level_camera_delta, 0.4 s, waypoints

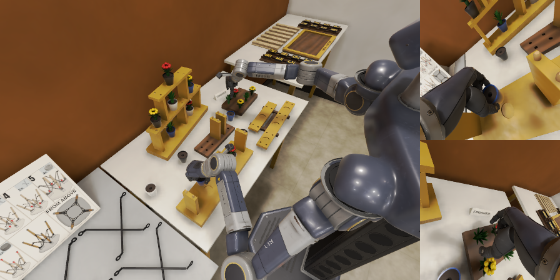R 99 731 1032, 0 100 0, -21 0 98, 44, tips 15 6 124, 15 87 125, 6 43 74, -10 40 66, -22 39 59. L -59 757 467, 0 100 0, 84 1 -54, 26, tips 15 -14 124, 16 -66 126, 7 -45 63, -10 -43 56, -22 -42 51. Base. Camera 846, -2 74 67, 100 2 0

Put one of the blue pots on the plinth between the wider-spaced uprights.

R500500500500500500501t499500500i500499500m500500499r500500500l500500500 L533495482499500499485t501488499i501511497m500500500r500500500l501501500 B500500500
